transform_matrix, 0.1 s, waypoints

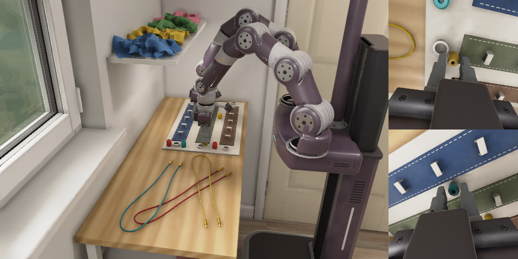R 479 -250 42, 13 -4 -99, -27 -96 0, 27. L 414 -31 42, 0 1 -100, -1 -100 -1, 27. Base. Camera 271 1200 713, 13 -88 -46, -99 -15 0
right matrix: 0.953 -0.274 0.129 0.479 -0.271 -0.962 -0.036 -0.250 0.134 0.000 -0.991 0.042; gripper: 0.027
left matrix: 1.000 -0.009 -0.001 0.414 -0.009 -1.000 0.006 -0.031 -0.001 -0.006 -1.000 0.042; gripper: 0.027
base: 0.000 0.000 0.000

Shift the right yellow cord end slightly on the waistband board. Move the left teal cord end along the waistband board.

right matrix: 0.953 -0.272 0.132 0.479 -0.269 -0.962 -0.046 -0.251 0.139 0.008 -0.990 0.035; gripper: 0.024
left matrix: 1.000 -0.006 0.008 0.414 -0.006 -1.000 -0.006 -0.031 0.009 0.006 -1.000 0.035; gripper: 0.024
base: 0.001 0.000 -0.001
